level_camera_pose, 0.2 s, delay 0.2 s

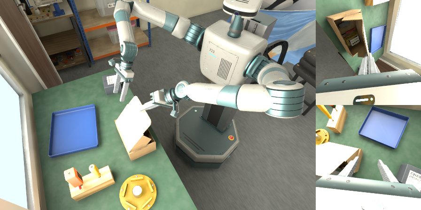R -224 826 725, -29 89 -35, -54 15 83, 76. L -85 772 589, -74 65 15, -66 -67 -33, 2. Base. Camera 1815, -1 78 62, 100 1 0
R444706431471589465446515583076 L479693397426565515434433467002 B500500500

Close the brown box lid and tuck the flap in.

R432703412518589459435542563128 L481698398407537507462409481000
